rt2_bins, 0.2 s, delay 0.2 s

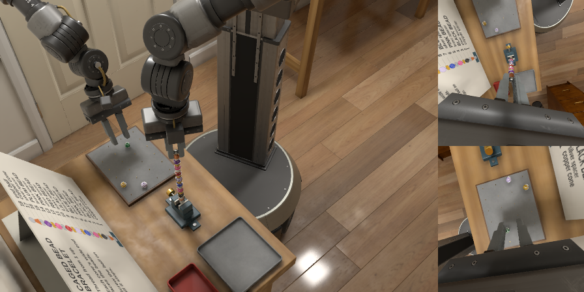R 461 -139 83, 19 36 -91, 88 -47 0, 25. L 556 86 250, 0 0 -100, -59 80 0, 11. Base. Camera 1091 429 1045, -57 -26 -78, -41 91 0

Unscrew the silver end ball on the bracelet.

0 128 128 128 128 128 128 197 128 128 128 128 128 186 254 128 128 128
